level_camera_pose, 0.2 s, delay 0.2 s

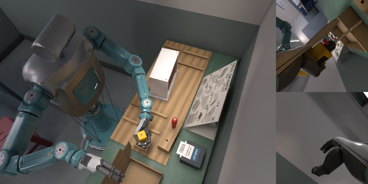R -151 711 94, 77 50 -39, 45 -87 -23, 66, tips 15 6 124, 21 87 125, 4 87 125. L -48 942 254, 50 2 -87, 87 4 50, 0, tips 21 -55 101, 20 -54 116, 5 -41 98. Base. Camera 1172, -9 85 52, 99 11 0
R462678273577550461545413477066t500500500i500500500m500500500 L488735314550502413587504550000t500500500i500500500m500500500 B500500500

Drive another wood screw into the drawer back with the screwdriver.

L488739314550504413586506550000t504475476i500516491m501511484
